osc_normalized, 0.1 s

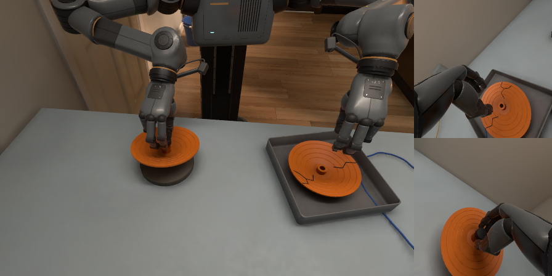R 559 -236 78, 21 -3 -98, 92 -33 21, 27, tips 17 25 123, 25 68 125, 6 68 125, -13 42 57. L 642 151 137, 1 0 -100, -93 37 -1, 40, tips 17 -18 124, 26 -75 124, 6 -75 124, -13 -41 67. Base. Camera 976 -169 517, -68 6 -73, 9 100 0

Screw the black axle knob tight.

[-0.004, 0.000, 0.001, -0.062, 0.009, 0.317, 0.13, -0.001, -0.018, 0.000, 0.004, 0.027, 0.000, 0.000, 0.019, 0.000, 0.000, -0.003, 0.016, 0.000, 0.000, 0.000, 0.000, 0.000, 0.000, 0.16, 0.000, 0.000, 0.000, 0.000, 0.000, 0.000, 0.000, 0.000, 0.000, 0.000, 0.000, 0.000, 0.000, 0.000, 0.000]
